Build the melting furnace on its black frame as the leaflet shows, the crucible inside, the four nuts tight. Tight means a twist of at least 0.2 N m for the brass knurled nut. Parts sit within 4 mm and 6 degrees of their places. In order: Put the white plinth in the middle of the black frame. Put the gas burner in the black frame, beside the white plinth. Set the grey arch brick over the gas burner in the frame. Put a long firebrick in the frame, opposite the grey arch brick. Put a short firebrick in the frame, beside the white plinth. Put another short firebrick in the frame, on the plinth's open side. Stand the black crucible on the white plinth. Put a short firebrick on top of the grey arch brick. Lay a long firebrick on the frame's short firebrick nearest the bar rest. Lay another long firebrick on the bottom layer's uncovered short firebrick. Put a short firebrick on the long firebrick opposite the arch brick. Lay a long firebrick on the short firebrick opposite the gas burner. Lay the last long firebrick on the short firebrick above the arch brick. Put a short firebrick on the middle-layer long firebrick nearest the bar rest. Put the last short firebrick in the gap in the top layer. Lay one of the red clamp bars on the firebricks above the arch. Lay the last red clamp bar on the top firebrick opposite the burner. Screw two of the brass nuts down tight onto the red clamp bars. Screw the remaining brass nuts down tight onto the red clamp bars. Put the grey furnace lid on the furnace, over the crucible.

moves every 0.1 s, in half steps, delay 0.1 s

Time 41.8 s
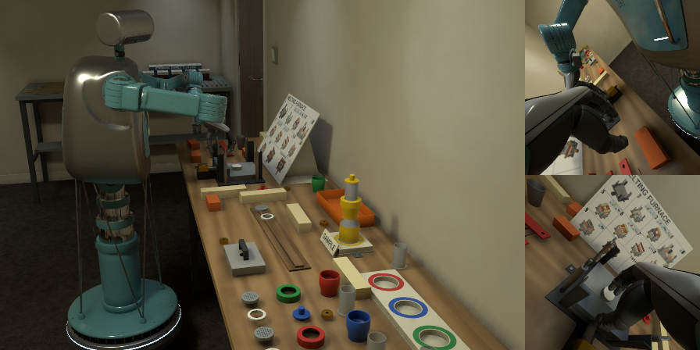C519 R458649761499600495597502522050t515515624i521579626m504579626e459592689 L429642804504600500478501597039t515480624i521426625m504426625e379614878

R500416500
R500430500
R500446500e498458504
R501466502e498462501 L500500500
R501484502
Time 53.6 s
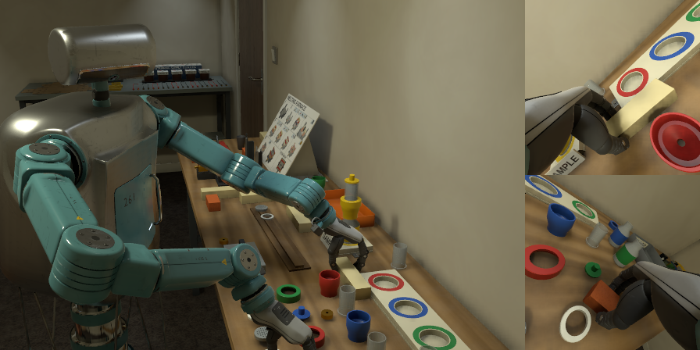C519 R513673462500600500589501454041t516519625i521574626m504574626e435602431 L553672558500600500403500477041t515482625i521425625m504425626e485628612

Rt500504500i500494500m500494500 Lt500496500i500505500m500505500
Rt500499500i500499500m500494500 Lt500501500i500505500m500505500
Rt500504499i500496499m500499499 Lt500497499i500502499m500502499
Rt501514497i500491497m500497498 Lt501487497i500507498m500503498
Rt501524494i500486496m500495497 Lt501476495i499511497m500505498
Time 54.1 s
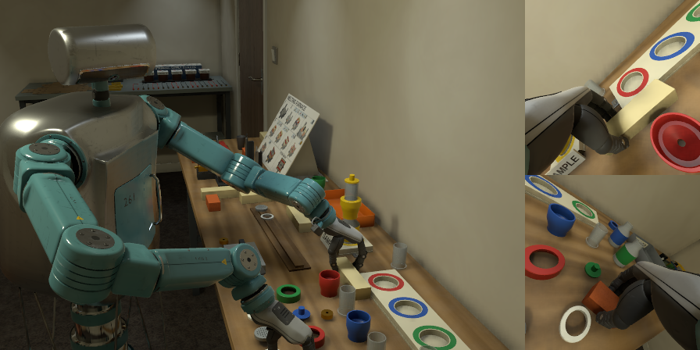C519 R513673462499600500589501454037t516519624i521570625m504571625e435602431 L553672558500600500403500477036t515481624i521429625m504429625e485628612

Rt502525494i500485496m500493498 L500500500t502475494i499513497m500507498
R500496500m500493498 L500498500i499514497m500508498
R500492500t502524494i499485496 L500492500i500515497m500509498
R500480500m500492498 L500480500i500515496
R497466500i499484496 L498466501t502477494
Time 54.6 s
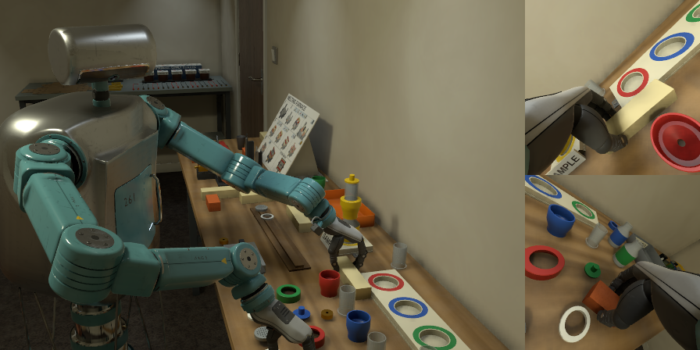C519 R513671462499600500589501454035t515521624i521570625m504571625e435601431 L553671558500600500403500477034t515479624i521429625m504429625e486628613

R481450504 L490444503e512480513
R454434511 L479416505e514474519
R435428515 L466398507e515472521
R427432516 L457392509e514470519
R436446514 L455394510
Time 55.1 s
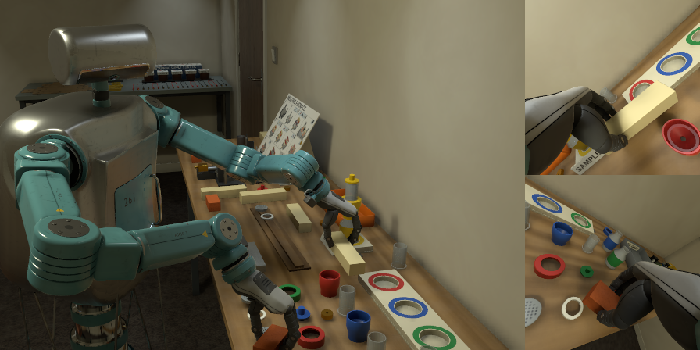C519 R501655465500600500589500454035t515521624i521570625m504570625e427594426 L546649560501600500403501477034t515479624i521430625m504429625e489622617

R449458512 L455392510
R466474507 L457396509
L460402507e523434515
L466418505e527410530
L473438507e521412532
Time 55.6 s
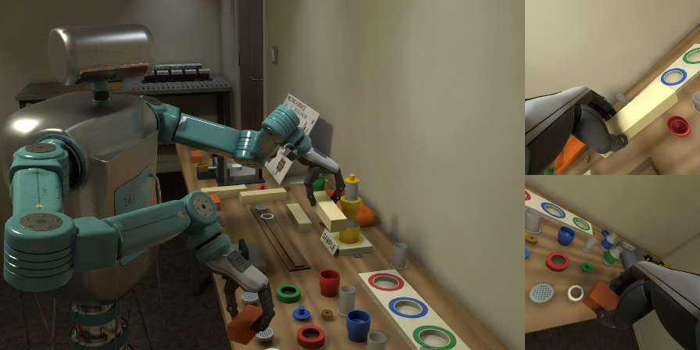C519 R494649466500600500589500454035t515521624i521570625m504570625e422592424 L536624562501600500403501477034t515479624i521430625m504429625e494607621

L482460506e510442520
Le504474509
hold
hold
R500498500
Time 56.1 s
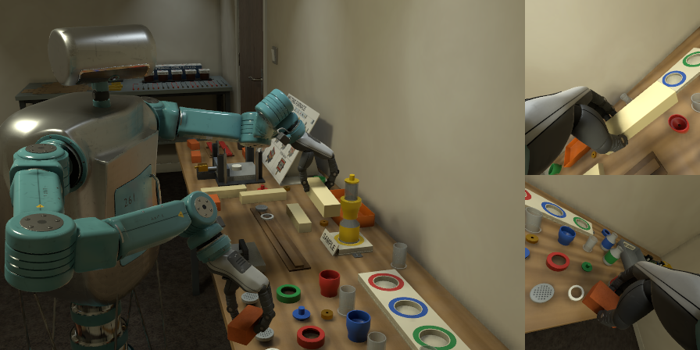C519 R494649466499600500589501454035t515521624i521570625m504570625e422592424 L534619563500600500403500477034t515479624i521430625m504429625e495600623

B500500501
L500498500 B500500508
L500498500 B500500522
B500500537
B500500550
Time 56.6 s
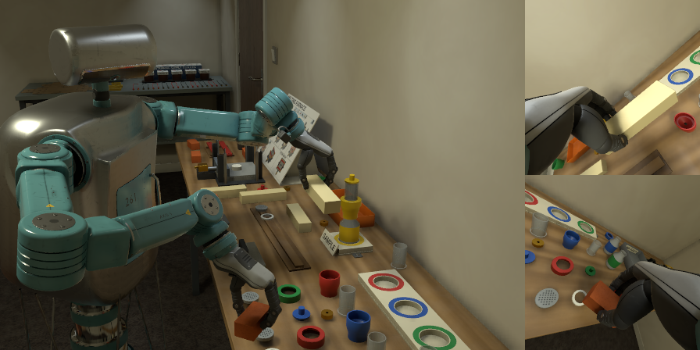C519 R499649473500600500592501460035t515521624i521570625m504570625e431592426 L533619572500600500404500471034t515479624i521430625m504429625e491600629

B500500560
B500500567
B500500569
B500500568
B500500564
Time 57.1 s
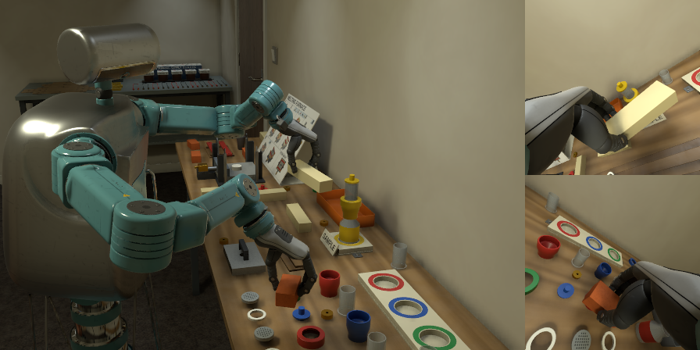C519 R517649502499600500599501484035t515521624i521570625m504570625e462592440 L525619607500600500415500448034t515479624i521430625m504429625e470600652

B500500556
B500500544
B500500530
B500500515
B500502504
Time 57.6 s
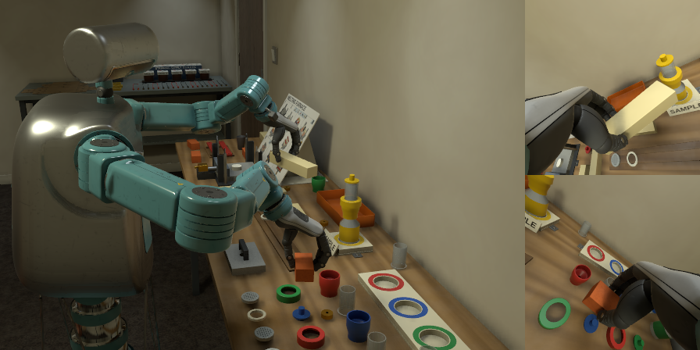C519 R524649522499600500600501499035t515521624i521570625m504570625e479592451 L516619626500600500423500436034t515479624i521430625m504429625e455600663

B500506499
B500513499
B500519500
B501525501
B501531501
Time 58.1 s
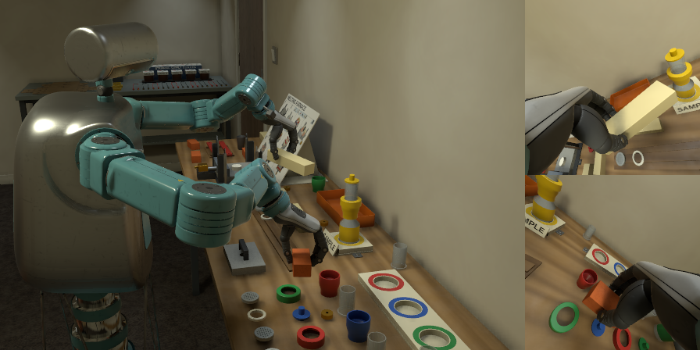C519 R522649529499600500600501499035t515521624i521570625m504570625e477592459 L514619633500600500423500436034t515479624i521430625m504429625e453600670

B501537500
B501542500
B502547500
B502552500
B502556500
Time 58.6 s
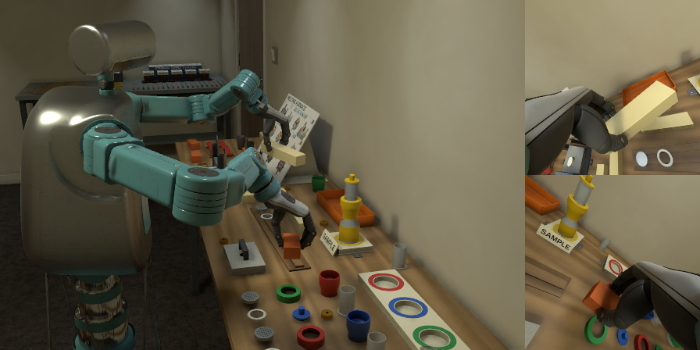C519 R517649553499600500600501499035t515521624i521570625m504570625e472592483 L509619657500600500423500436034t515479624i521430625m504429625e448600694

B501559501
B501562501
B502565500
B502568500
B502570500
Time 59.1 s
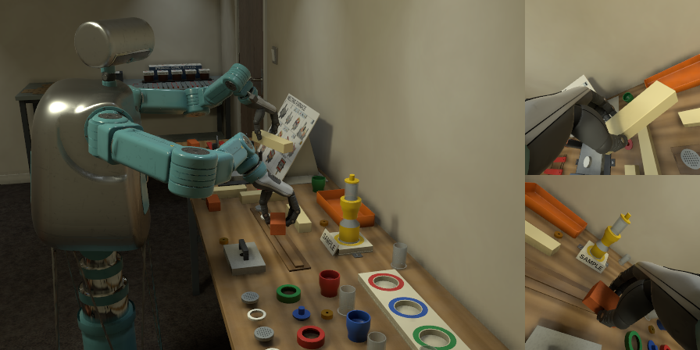C519 R509649588499600500600501499035t515521624i521570625m504570625e464592517 L501619692500600500423500436034t515479624i521430625m504429625e440600729

B502571500
B502571500
B502571501
B503571501
B503570500
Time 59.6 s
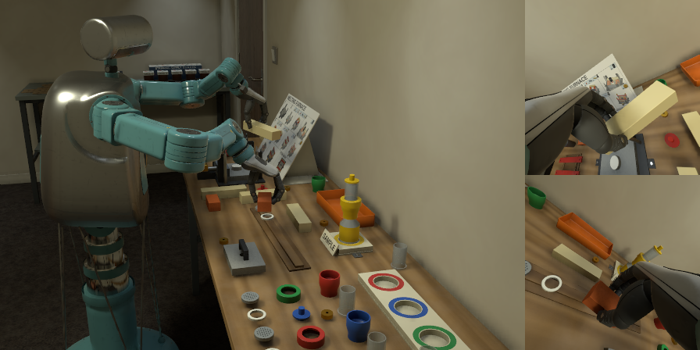C519 R500649627499600500600501499035t515521624i521570625m504570625e455592556 L492619731500600500423500436034t515479624i521430625m504429625e431600767

B502569500
B501567500
B502564500
B502560500
B502557501
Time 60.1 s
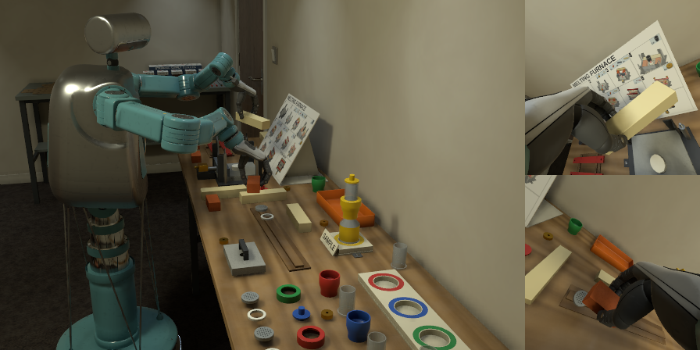C519 R492649663500600500600500499035t515521624i521570625m504570625e447592592 L484619767500600500423500436034t515479624i521430625m504429625e423600803

B501553501
B501549500
B501544500
B502539500
B501533500
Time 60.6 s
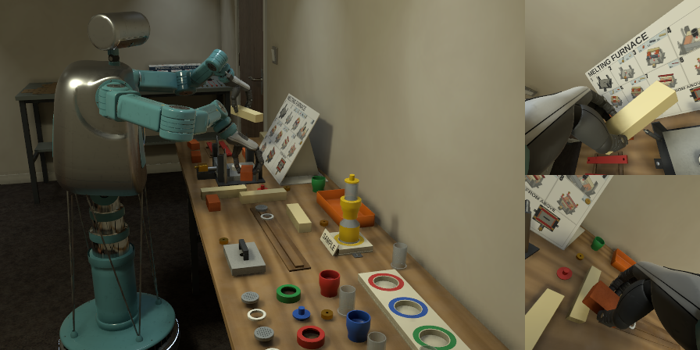C519 R486649688500600500600500499035t515521624i521570625m504570625e441592618 L478619792500600500423500436034t515479624i521430625m504429625e417600829

B501527500
B501521500
B501515500
B500509500
hold
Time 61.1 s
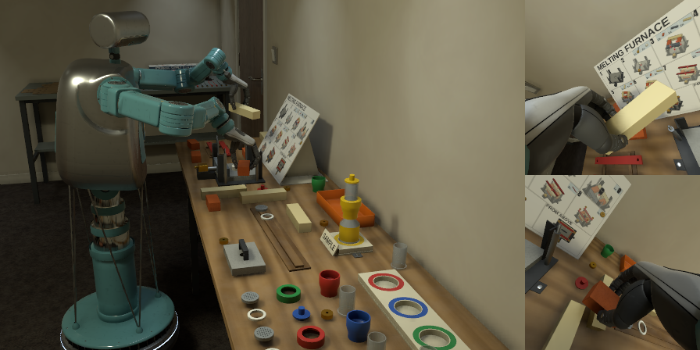C519 R484649699499600500600501499035t515521624i521570625m504570625e439592628 L476619803500600500423500436034t515479624i521430625m504429625e414600839

hold
hold
hold
hold
hold
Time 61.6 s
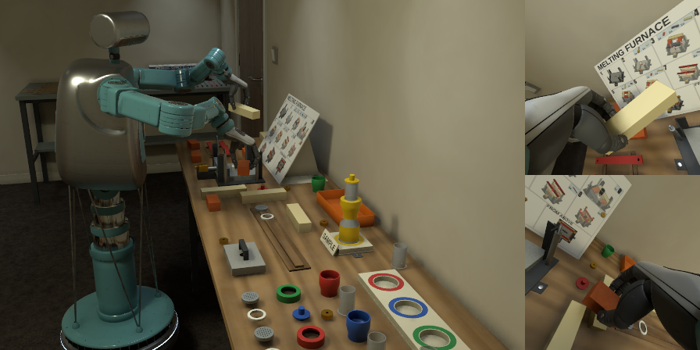C519 R484649699499600500600501499035t515521624i521570625m504570625e439592628 L475619803500600500423500436034t515479624i521430625m504429625e414600839

hold
R501500502500492500500 L506508481499508498500e503494498
R501500504500484500500 L512518459499518498500e507490493
R501502504500474500500 L521528433496526498500e511482487
R502502506500466500500 L526536417493532497500e515492477
R500504507500464500500 L529542407495534496500e522510462
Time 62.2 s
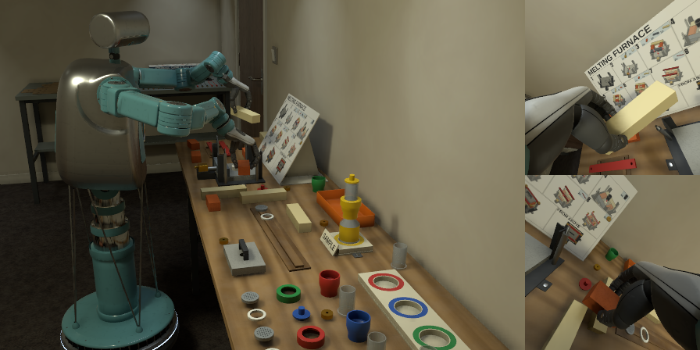C519 R484649700499600500599501513035t515521624i521570625m504570625e437592626 L479624792501600499415500447034t515479624i521430625m504429625e417597836

R501504509500462500500 L530546404496532498500e525522452
R501504509500462500500 L527548411496528498500e520526453
R501502509502460499500 L522550428496526498500
R501502509502460499500 L511550457496522498500
R500502507500462500500 L505546486496518498500e490536503
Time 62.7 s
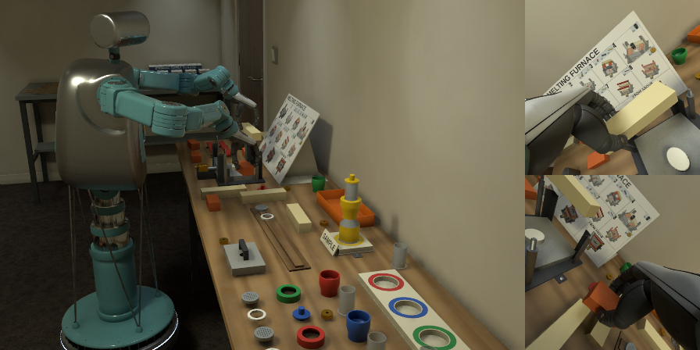C519 R484650702500600500588500547035t515521624i521570625m504570625e434591623 L486636770501600495404500471034t515479624i521430625m504429625e421604826

R501502509500462500500 L500528500
R501502509500462500500
R503502508500462500500 L500500500
R501504509500460500500
R501504509500460500500
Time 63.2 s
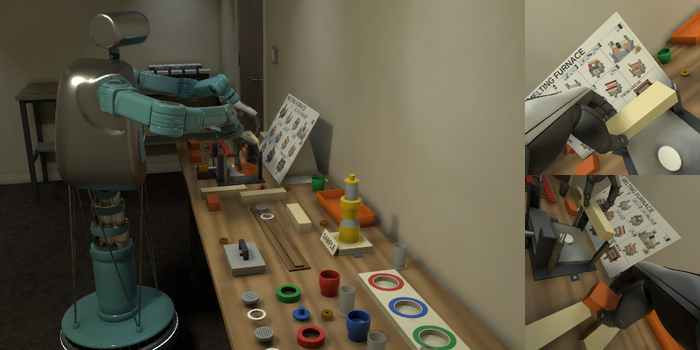C519 R485651704500600500567500574035t515521624i521570625m504570625e434591624 L486641770502600494403500477034t515479624i521430625m504429625e419607827

R501504509500460500500
R501502509500462500500
R501502509500462500500 L500498500
R500504507500460500500
R500504507500460500500
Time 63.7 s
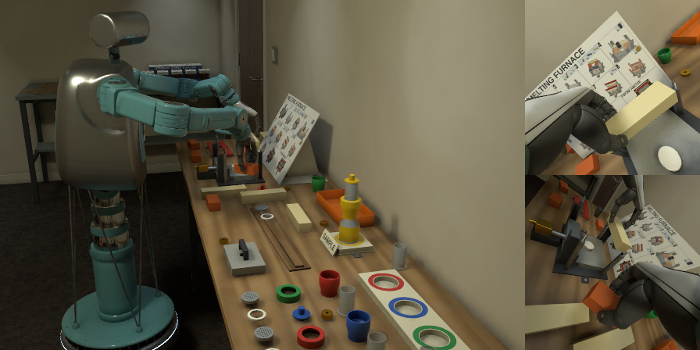C519 R485652707500600500537500593035t515521624i521570625m504570625e437592626 L486641770502600494403500477034t515479624i521430625m504429625e419607827

R501504509500460500500
R501502509500460500500e522500524
R501502509500462500500e519504523
R503502508499462498500e520506525
R500504507500464500500
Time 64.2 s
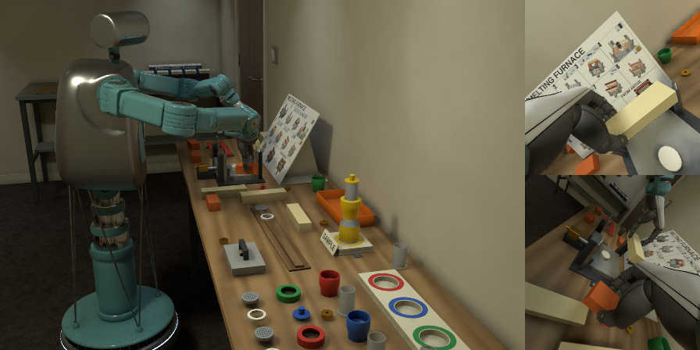C519 R485653709500600500502500600035t515521624i521570625m504570625e443594632 L486641770502600494403500477034t515479624i521430625m504429625e419607827

R500504507500468500500
R502502506500474500500
R501502504500482500500
R500500503500490500500
hold
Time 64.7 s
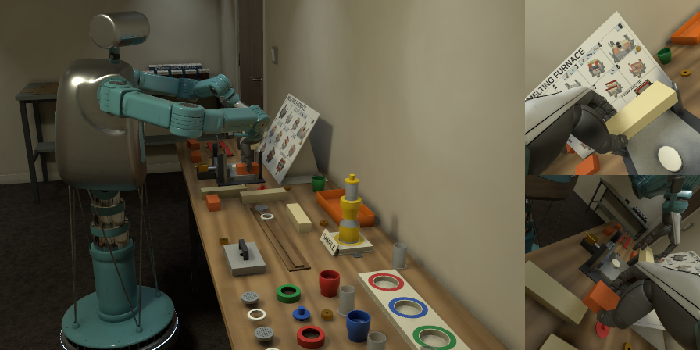C519 R486654710500600500478500598035t515521624i521570625m504570625e446595637 L486641770502600494403500477034t515479624i521430625m504429625e420607827

hold
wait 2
L502498499493500500500
L502498499486500501500
L503508500487500499500
L501518502
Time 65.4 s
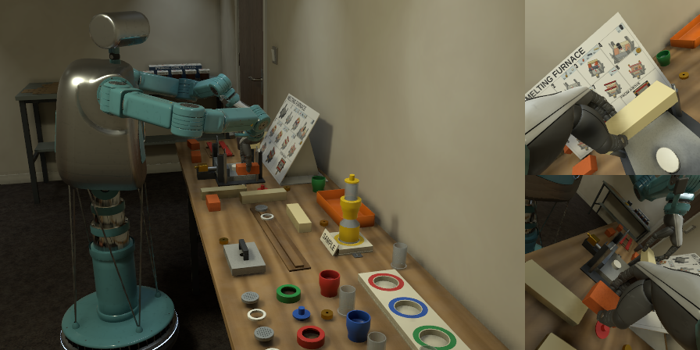C519 R486654710500600500477500597035t515521624i521570625m504570625e446595637 L486641769501599488403499477034t515479624i521430625m504429625e418609828

L500518503
L499510506501500502500
L500508503507502503500
L502512499511500502500
L502522496508500501500
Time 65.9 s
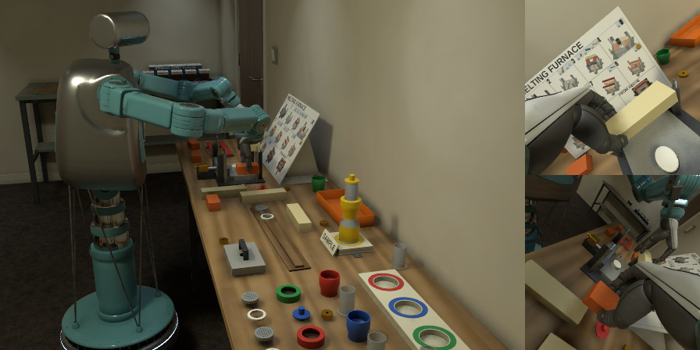C519 R486654710500600500477500597035t515521624i521570625m504570625e446595637 L486645770501599490403498478034t515479624i521430625m504429625e418610827

L503534498506500501500
L503548500
L502554499
L500558497
L499558498e490522497
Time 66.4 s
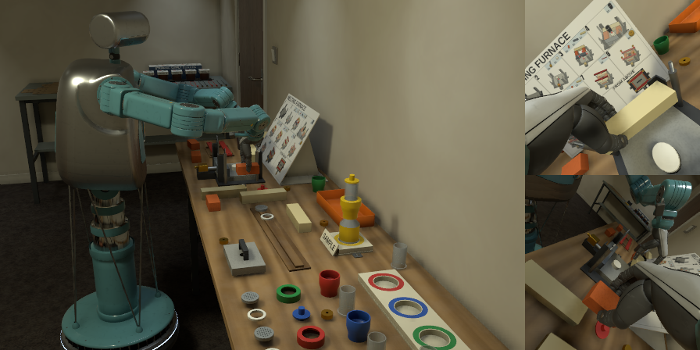C519 R486654710500600500477500597035t515521624i521570625m504570625e446595637 L487657770500600494403498477034t515479624i521430625m504429625e417616825

L500546500
L501532502
L500516500
hold
hold
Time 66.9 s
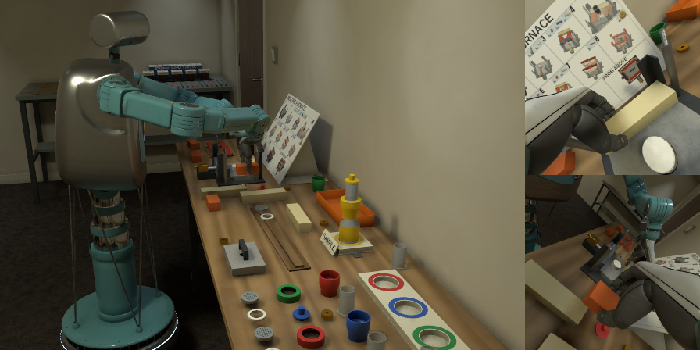C519 R486654710500600500477500597035t515521624i521570625m504570625e446595637 L487666770500600494403499477034t515479624i521430625m504429625e416618825

Rt501523494i500486496m501493498 L500502500t500488498i499507499m500504499
Rt501522495 Lt500499500i500500501m500501500
Rt501521495i500487497m501494498 Lt500501500i500499500m500499500
Rt502520495i499487497 Lt500501500i500498500m500498500
Lt500501500i500498499m500497500
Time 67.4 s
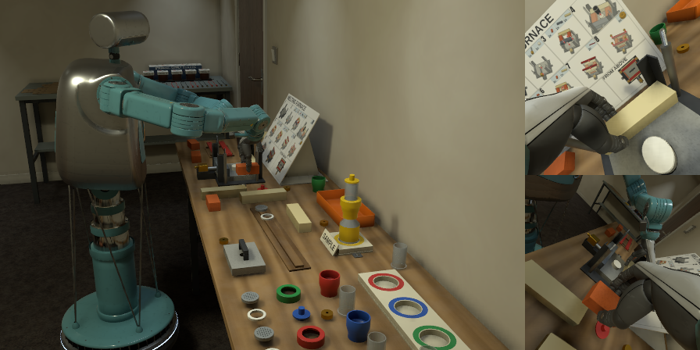C519 R486654710500600500477500597035t515521624i521570625m505571625e446595637 L487666770500600493403499477038t515481625i521428625m504428625e416618825

Lt500502500i500497500m500497500
Ri500487497 Lt500508500i500492500m500492500
Rt502519496 Li500491500m500492500
hold
Lt500502500
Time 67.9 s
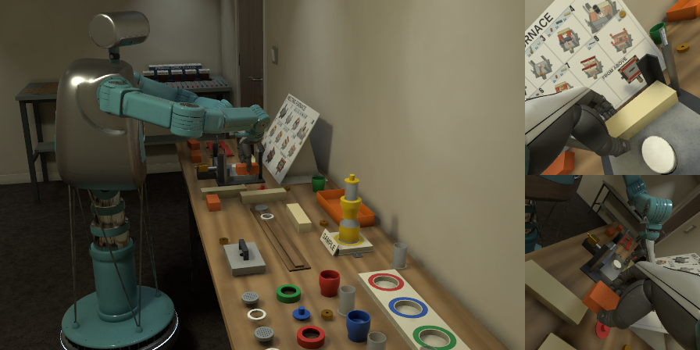C519 R486654710500600500477500597035t515521624i521570626m505571625e446595637 L487666770500600493403499477054t515488625i521419625m504419626e416618825

hold
hold
R500488500 L500488500
R500468500 L500468500
R500442500 L500442500
R500420500 L500418500
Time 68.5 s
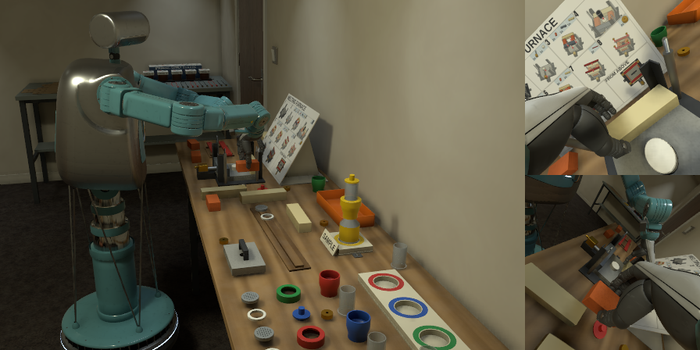C519 R486648710500600500477500597035t515521624i521570626m505571625e446593637 L487660770500600493403499477056t515489625i521418625m504418626e417616825

R497420517e505464504 L499408513e512452516
R488438545 L497408534
R481462576 L496420560503500500500
R476484596 L495434578
R474496603 L494452591503502500500
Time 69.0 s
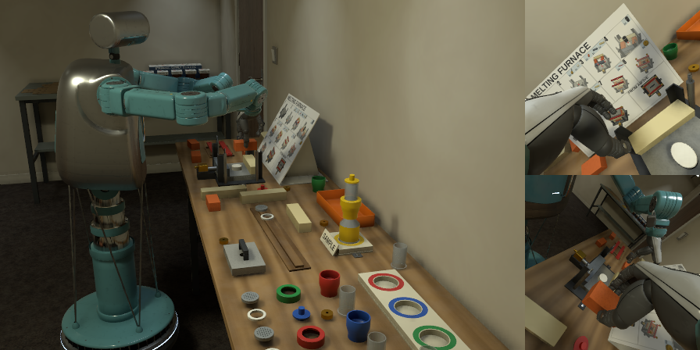C519 R482634724500600500477500597035t516521624i521570626m505571625e450587643 L486638781500600495403499477056t515489625i521418625m504418626e416605834

R474500603e531490567 L493474599503502500500
R477520588 L494494604503500500500
R485552561 L492510605506500501500
R492580530 L492534595
R498584511 L496560580503500500500e455518540
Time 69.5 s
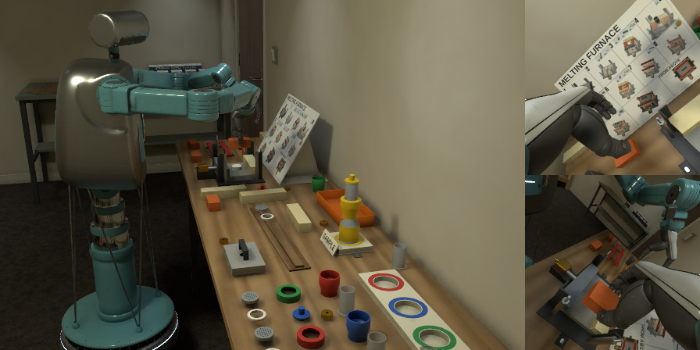C519 R477643743500600500477500597035t516521624i521570626m505571625e456591656 L484637807500600498402499478056t515489625i521418625m504418626e404605849

R498574501 L497576564503500500500e461522528
R499558498 L495576551
R500534497 L495566538502500499500
R502516499499500498500 L498552528
L500532517
